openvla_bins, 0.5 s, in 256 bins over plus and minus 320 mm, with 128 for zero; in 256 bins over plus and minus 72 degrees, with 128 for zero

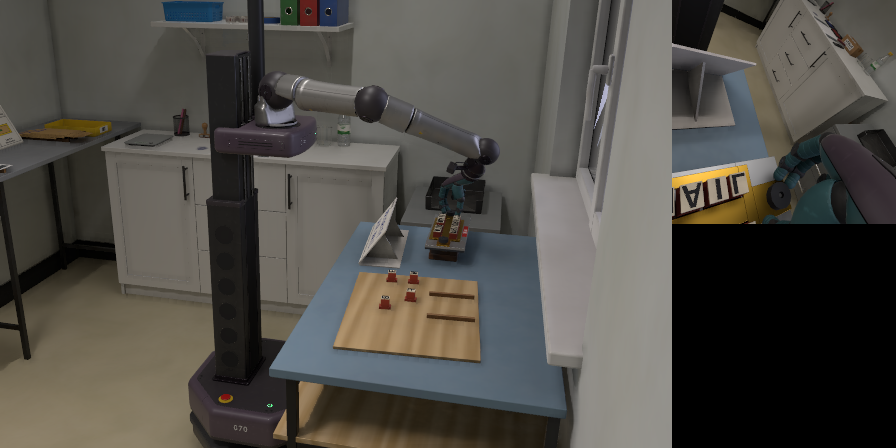R 352 -39 2099, 1 94 34, -53 -28 80, 35, tips 15 22 124, 24 72 126, 6 71 125, -10 40 66, -21 39 60. Base. Camera 750, 1 -94 -34

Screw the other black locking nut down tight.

128 127 128 128 98 118 93 128 128 128 128 128 128 128 128 128 128 128 128 128 128 128 128 128 128
